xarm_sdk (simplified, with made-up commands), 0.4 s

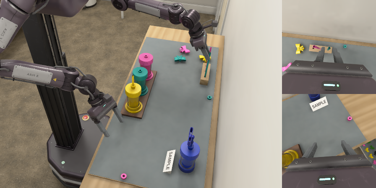R 333 -309 895, 53 -22 -82, -38 -93 1, 83. L 662 155 983, 50 1 -87, 3 -100 0, 29. Base. Camera 614 -995 1823, -17 69 -71, 97 24 1
right.set_servo_cartesian([333.3, -308.9, 895.0, 179.6, -35.0, -21.9])
right.set_gripper_position(643)
left.set_servo_cartesian([662.1, 154.8, 982.7, 179.7, -30.1, 1.7])
left.set_gripper_position(221)
base.move(0.0, 0.0, 0.0)

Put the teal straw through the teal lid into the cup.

right.set_servo_cartesian([333.0, -308.9, 895.2, 179.6, -35.0, -21.9])
left.set_servo_cartesian([667.0, 154.6, 973.6, 179.9, -29.9, 1.6])
left.set_gripper_position(0)
base.move(0.0, -0.1, 0.0)
